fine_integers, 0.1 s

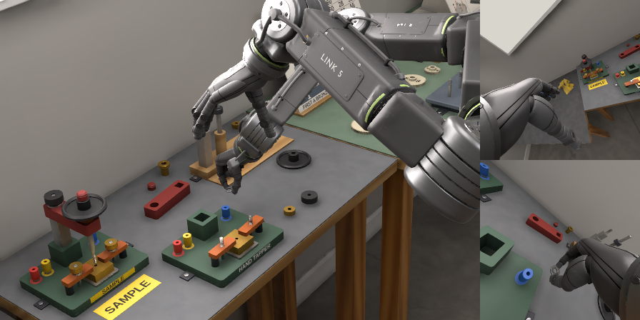R 608 -145 73, 3 -3 -100, 84 -54 4, 7, tips 13 26 104, 13 53 105, 5 38 53, -8 36 48, -18 35 44. L 441 311 472, 0 0 -100, -100 0 0, 81, tips 13 10 103, 18 -89 104, 3 -90 105, -11 -90 102, -24 -88 86. Base. Camera 135 1287 1010, 26 -83 -50, -96 -26 -7
60831,-14511,7344,27197,14950,201,694,1269,2580,10410,1277,5275,10531,539,3794,5326,-813,3550,4772,-1813,3454,4353,44076,31072,47193,22219,-22184,-39,8060,1264,1035,10330,1773,-8905,10425,333,-8954,10525,-1054,-9011,10210,-2366,-8788,8574,0,0,0

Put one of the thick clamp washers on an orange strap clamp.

59489,-7104,8674,25669,17671,306,0,1369,2980,10310,1377,4775,10431,537,3797,5290,-820,3542,4772,-1813,3554,4260,44075,31076,47172,22214,-22181,-28,8060,1264,1035,10330,1773,-8905,10425,333,-8954,10525,-1054,-9011,10210,-2366,-8788,8574,24,-3,0
